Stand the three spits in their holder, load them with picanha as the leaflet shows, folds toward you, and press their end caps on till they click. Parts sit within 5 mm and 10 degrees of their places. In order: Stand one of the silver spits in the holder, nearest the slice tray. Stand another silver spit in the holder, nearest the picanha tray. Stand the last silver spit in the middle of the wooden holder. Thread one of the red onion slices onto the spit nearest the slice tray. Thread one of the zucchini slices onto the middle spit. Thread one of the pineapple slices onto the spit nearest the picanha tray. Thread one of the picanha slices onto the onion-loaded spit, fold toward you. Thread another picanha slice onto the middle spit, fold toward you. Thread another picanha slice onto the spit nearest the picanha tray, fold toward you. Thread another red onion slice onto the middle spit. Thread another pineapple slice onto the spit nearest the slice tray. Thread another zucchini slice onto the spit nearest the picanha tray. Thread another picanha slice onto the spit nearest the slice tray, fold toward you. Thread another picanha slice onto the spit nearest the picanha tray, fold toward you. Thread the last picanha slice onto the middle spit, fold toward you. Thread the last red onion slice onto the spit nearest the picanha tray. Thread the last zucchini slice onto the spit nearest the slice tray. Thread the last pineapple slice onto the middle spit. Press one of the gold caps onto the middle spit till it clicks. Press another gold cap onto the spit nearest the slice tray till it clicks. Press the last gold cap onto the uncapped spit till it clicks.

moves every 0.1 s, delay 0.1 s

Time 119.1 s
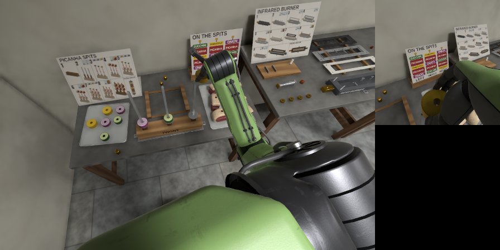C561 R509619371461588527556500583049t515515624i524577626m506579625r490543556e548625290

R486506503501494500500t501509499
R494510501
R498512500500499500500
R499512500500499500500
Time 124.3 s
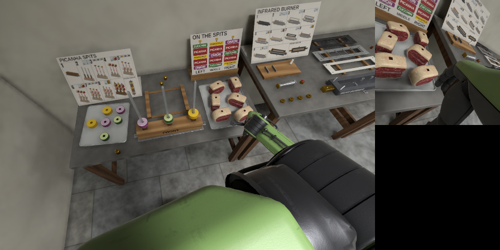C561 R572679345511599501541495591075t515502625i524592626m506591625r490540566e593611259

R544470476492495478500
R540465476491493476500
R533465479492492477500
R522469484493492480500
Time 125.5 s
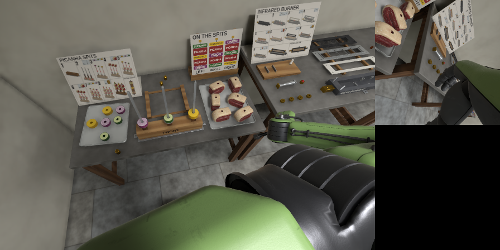C561 R601656329561579491522495597075t515502625i524592626m506591625r490540566e612574271

Rt500488499i498509500m498512500r498529551
Rt500490498i498509498m498512499r497557549
Rm499508500r499557527
Rt500497499r500534506
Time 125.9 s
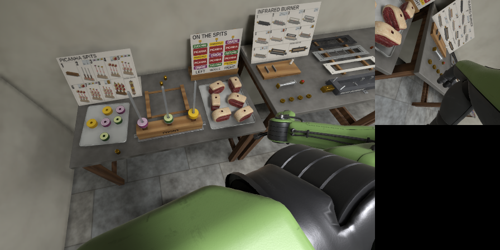C561 R601656329561579491522495597096t515490623i521603625m504604625r488579622e612574271

Rr500516498
Rr500510498
hold
B506500501
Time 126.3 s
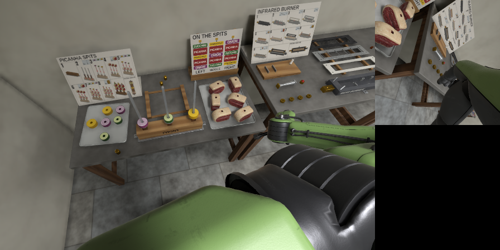C561 R601656329561579491522495597096t515487623i521601626m504607626r488605622e612574271

B516500502
B528500505
B539500507
B548501510
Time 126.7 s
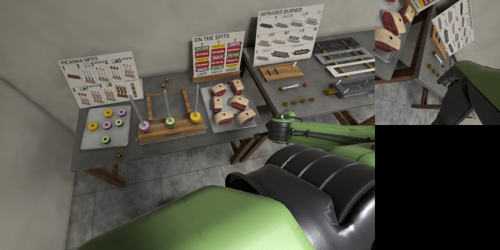C560 R601656329561579491522494597096t515487623i521601626m504607626r488607621e613574270

B555501511
B561501510
B564501509
B565501510
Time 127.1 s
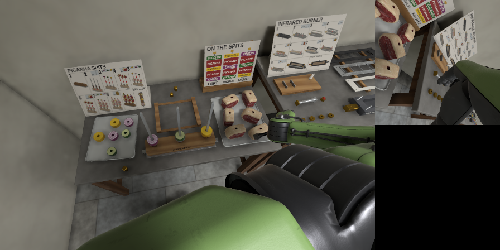C561 R601656329561579491522495597096t515487623i521601626m504607626r488607621e614574267

B564501509
B561500509
B557500508
B549500508
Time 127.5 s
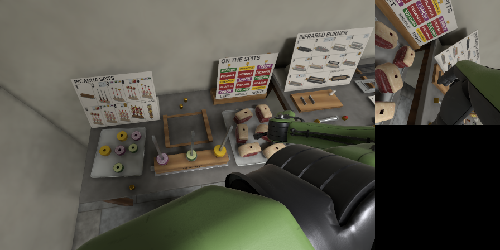C561 R601656329561579490522495597096t515487623i521601626m504607626r488607621e614574267

B540500508
B530500506
B519500504
hold
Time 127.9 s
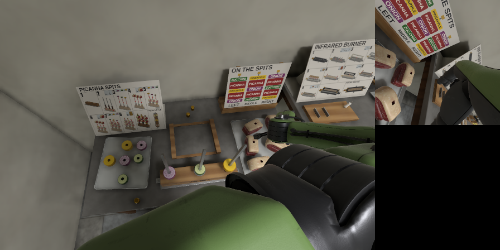C561 R601656328561579490522495597096t515487623i521601626m504607626r488607621e613574268

B501500508
B499500521
R499499500 B500500537
B500500551
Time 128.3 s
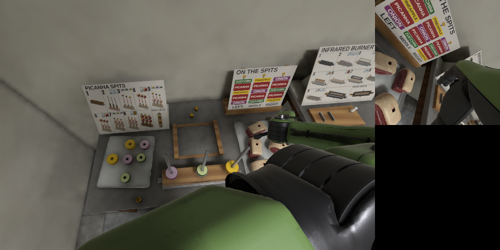C560 R601656329561579491522495597096t515487623i521601626m504607626r488607621e612574270

R497500503 B500500561
B500500568
B500500571
R500499500 B500500570
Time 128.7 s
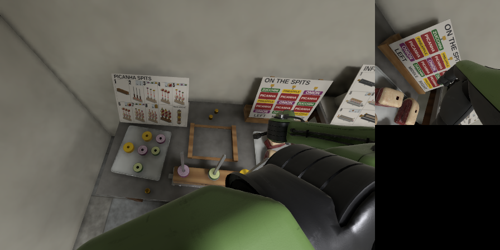C561 R601656329561579491522495597096t515487623i521601626m504607626r488607621e614575267

B500500566
B500500559
B500500548
R500500498 B500500534
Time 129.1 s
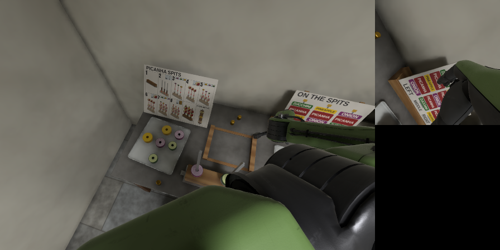C561 R601656329561579490522495597096t515487623i521601626m504607626r488607621e613575268

B500500519
R501500499
R502500499
R501500499
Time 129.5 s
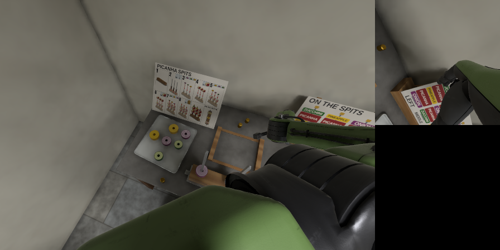C561 R601656329561579491522495597096t515487623i521601626m504607626r488607621e612575270

hold
hold
hold
hold
hold
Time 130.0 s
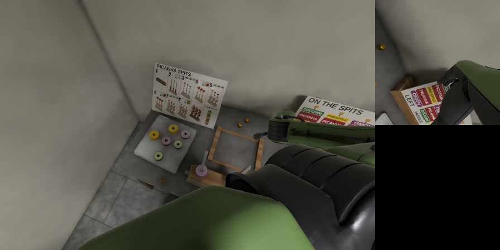C561 R601656329561579491522495597096t515487623i521602626m504607626r488607621e612574271

hold
R510507496500503500500t500511502i500497500m500494500r500494500
R521516492500506501500t500517502i500491500m500487500r500488500
R532525486499509501500r500488500
R540530480499512501500t500504500i500495499m500489500r500489500
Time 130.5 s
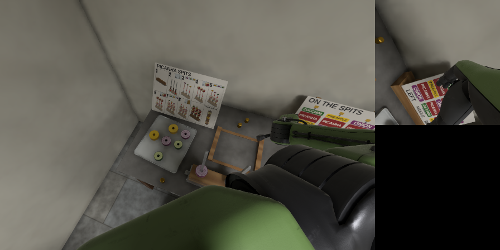C561 R607661326560579487528495596081t515500625i521594627m504598626r488598622e613575269

R544532473499513501500t500502500i500500499m500496500r500495500
R544531469499513501500i500497500m500496500r500496500
R542529466499513500500t500504500i501500500m500501500
R541527463499513500500t500501500i500498500m500498500
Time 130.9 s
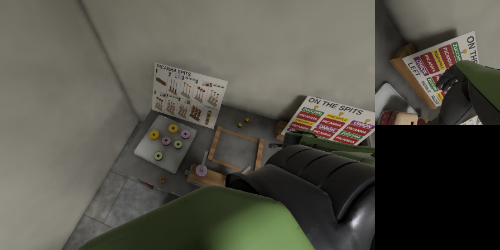C561 R626675314555579474546497589072t515504625i521591626m504591626r488590621e612581260

R539524460499512500500t500502500i500499500m500499500
R537522457499511500500t500506500i500497500m500497499
R535520454498511499500t499500500i500501500m499500500
R534519452498511499500t500498500i500500499
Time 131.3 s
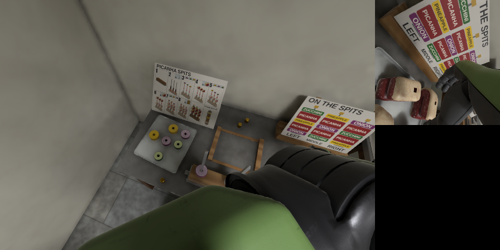C561 R643685296549579463561499579066t515508625i521589626m504589625r488590622e610586252

R531517451499511499500m500501500
R528514450499510499500
R522510457499508499500
R515507467499506499500i500500501
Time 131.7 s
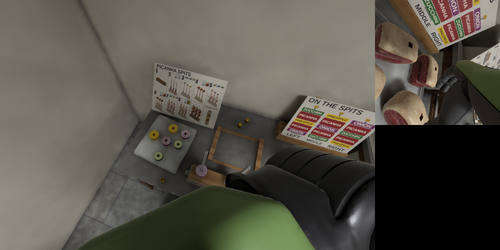C561 R656693274543577454573500568070t515505625i521589625m504590625r488590622e608590244

R508503482499504499500
hold
hold
R499500501
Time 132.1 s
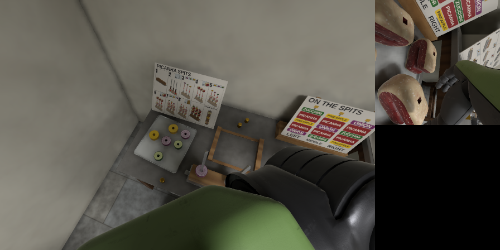C561 R659694267542577451576500565070t515505625i521589626m504590625r488590622e607591241

hold
hold
hold
R499500500
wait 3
R501507502500502500500
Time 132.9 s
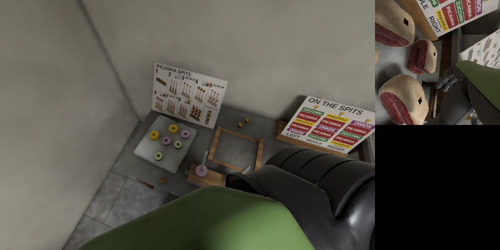C561 R659694267542576451576500565070t515505625i521589626m504590625r488590622e607591241

R501514503500504500500
R500518502500505500500
R500518501500506500500
R500517501500506500500
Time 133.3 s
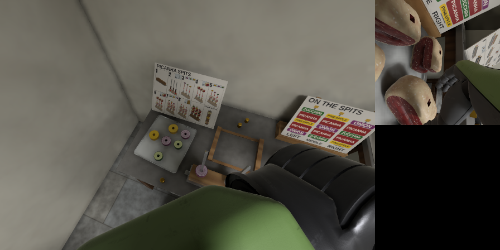C561 R659700268538577448580500560070t515505625i521589626m504590625r488590622e603598242

R500516501500506500500
R500513501500506500500
R499510500500505500500
hold
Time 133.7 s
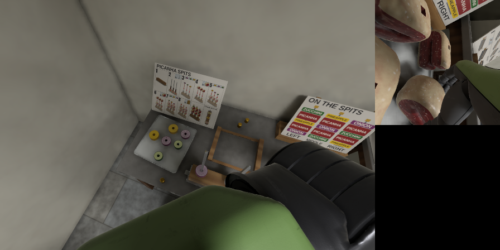C561 R659707268534577445585500552070t515505625i521589626m504590625r488590622e596608247

R500501500
hold
hold
Rt500502500i500498500m500496500r500496500
Rt500510500i500490500m500488500r500488500
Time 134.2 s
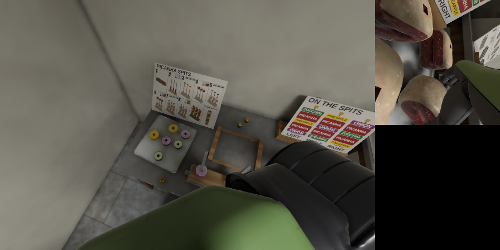C561 R659708268533577445586500551070t515505625i521589626m504590625r488590622e595609249

Rm500488500r500488500
Rt500510500i500490500m500489500r500490500
Rt500503500m499500500
Rt500498500i500499500m500499500r499500500
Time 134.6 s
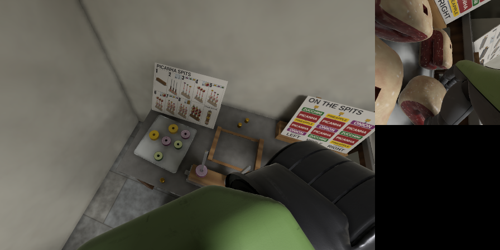C561 R659708268533577445586500551052t515513625i521580626m504579626r488578622e595609249

Rt500504499i500498499m500499499r500499500
Rt500510499i500495499m500496499
R500498499t500513498i500494499
R500492499500497500500i500494499r500498500
R500484500500494500500t500513498i500491499m500494499r500497499
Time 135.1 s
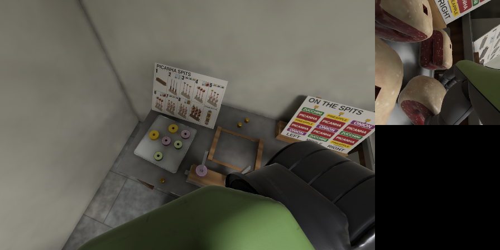C561 R658707268533577445585500552049t516514624i521578625m504578625r488577622e595609248

R499476502499492499500m500493499
R496471507497491497500r500498500
R489468520493493494500r500499500
R483468533490496490500
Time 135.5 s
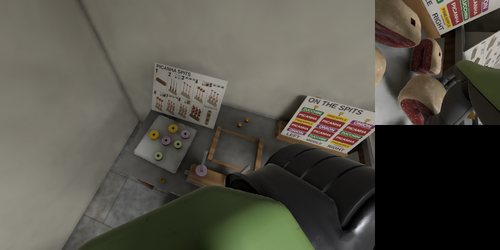C561 R658697270542574447578499562048t517515624i521577625m504577625r488575621e603599244

R476467541487498489500
R471465545487499490500
R466467546489499494500
R462471545492498498500t498513498m500495499r500499500
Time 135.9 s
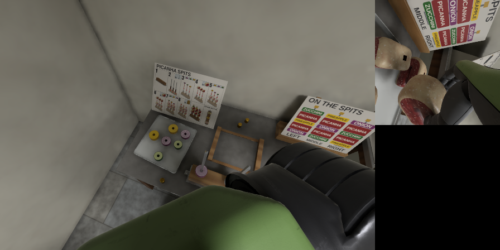C561 R647682288554557438576499565047t517515624i521577625m504577625r488575621e604598250

R459475544494497501500
R458476545496496503500
R457476544497495505500
R457476543497494506500
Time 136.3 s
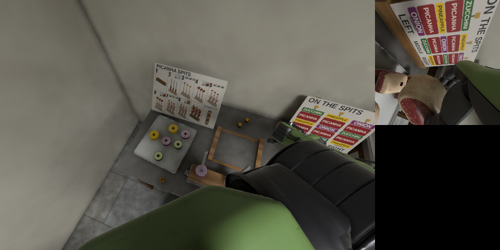C561 R630671307556553436572506569047t517515624i521577625m504577626r488574621e601601260

R456475541498493507500
R455473540499491508500t497513499r500499500
R455471539499490508500
R455470538500489508500
